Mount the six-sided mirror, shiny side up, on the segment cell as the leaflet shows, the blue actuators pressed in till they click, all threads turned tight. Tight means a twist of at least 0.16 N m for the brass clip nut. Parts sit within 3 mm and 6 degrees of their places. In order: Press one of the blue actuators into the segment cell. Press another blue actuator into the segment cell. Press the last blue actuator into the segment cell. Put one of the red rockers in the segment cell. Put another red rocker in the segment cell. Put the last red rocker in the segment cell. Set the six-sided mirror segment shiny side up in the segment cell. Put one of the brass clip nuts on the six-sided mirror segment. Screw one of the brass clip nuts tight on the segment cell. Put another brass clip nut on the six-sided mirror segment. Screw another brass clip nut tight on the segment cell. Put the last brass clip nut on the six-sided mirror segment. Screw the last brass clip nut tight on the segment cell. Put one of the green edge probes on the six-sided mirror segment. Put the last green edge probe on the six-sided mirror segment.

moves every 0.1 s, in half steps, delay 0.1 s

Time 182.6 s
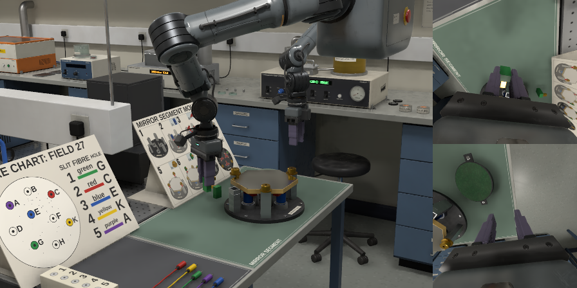C516 R567642742500600500553500585041e610525782 L492639642500600500452500588023e475533578

L567474573
L561490570500502500500
L553508562
L541530545
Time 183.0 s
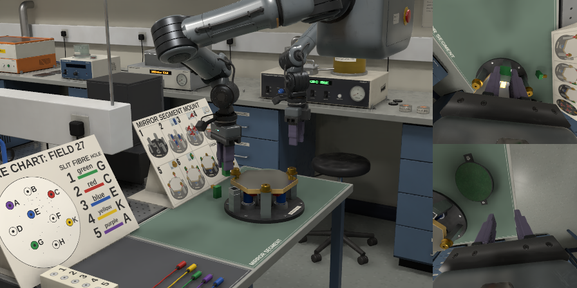C516 R567642742500600500553500585041e610525782 L506635658499600500453500589023e474535596

R500500500 L526546527e513526540
L511546513
L501536504
L500522500
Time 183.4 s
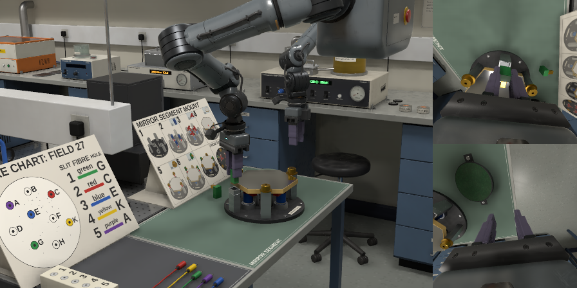C516 R567642742500600500553500585041e610525782 L511643663500600500453500589023e477541606

hold
hold
hold
L498502500
L498508500
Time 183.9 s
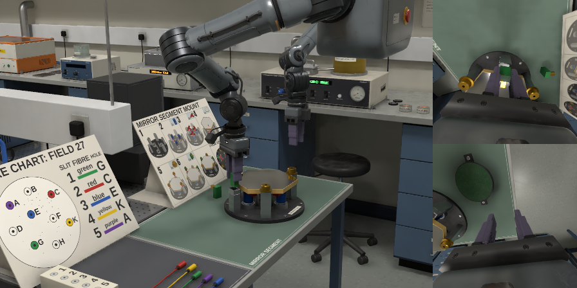C516 R567642742500600500553500585041e610525782 L511646663500600500454500589023e478543606

L500512498
L500516498
L500518500
L500516500
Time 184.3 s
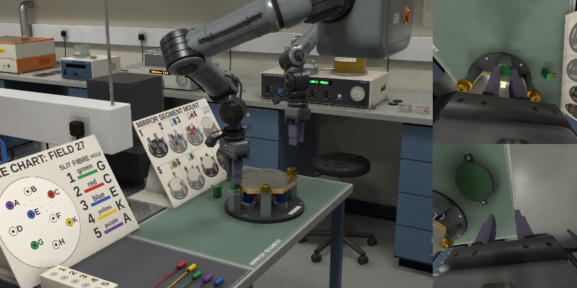C516 R567642742500600500553500585041e610525782 L510649663500600500453500588023e478544606

L500512500500502500500
L500510500
hold
hold
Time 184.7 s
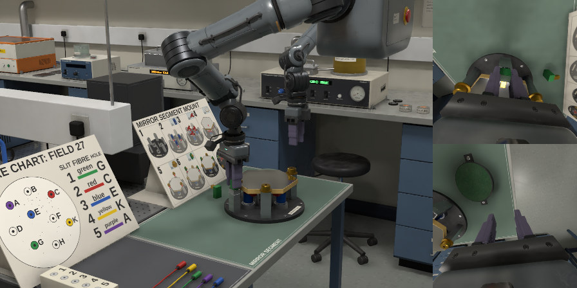C516 R567642742500600500553500585041e610525782 L510651663500600500454500589023e479545606

R484498490500502500503 L500502500500500500510
R464498477500504500500
R439496463500506500500
R423494453500510500500
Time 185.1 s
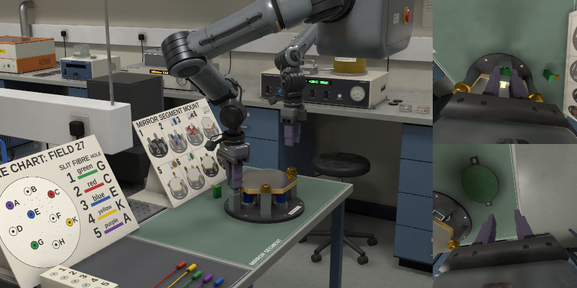C516 R562642739500600500555500583044e606526781 L510651663500600500454500589026e479545606

R414494447500510500500
R414496445500510500500 L500500500
R416496445500510500500e412512456
R414494447500510500500e415506453
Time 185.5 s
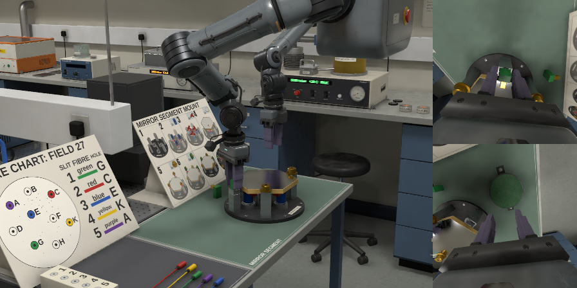C516 R543640727500600500562500579044e587529775 L510652663500600500454500589033e479546607

R412494446500510500500
R414496447500510500500
R414498447500510500500
R414498447502510500500
